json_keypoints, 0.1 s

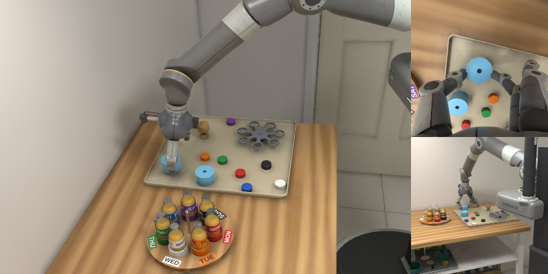R 788 -31 52, 17 -6 -98, -8 -100 5, 48, tips 0 -38 176, 30 103 173, 0 34 178, -30 105 170. Camera 649 1055 864, 3 -82 -57, -100 2 -8
{"arm": {"points": [767.9, -23.9, 169.7, 791.0, 2.8, 50.0, 785.2, -65.2, 53.2], "thumb": [0.0, -37.9, 175.6], "index": [30.3, 103.4, 173.2], "middle": [0.0, 33.7, 177.9], "ring": [-30.3, 105.2, 170.3]}}

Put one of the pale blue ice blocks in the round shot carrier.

{"arm": {"points": [765.2, -11.3, 204.1, 787.9, 7.8, 84.8, 782.7, -45.5, 87.3], "thumb": [0.0, -22.6, 171.9], "index": [30.3, 108.1, 169.9], "middle": [0.0, 11.8, 171.6], "ring": [-30.3, 98.6, 174.4]}}
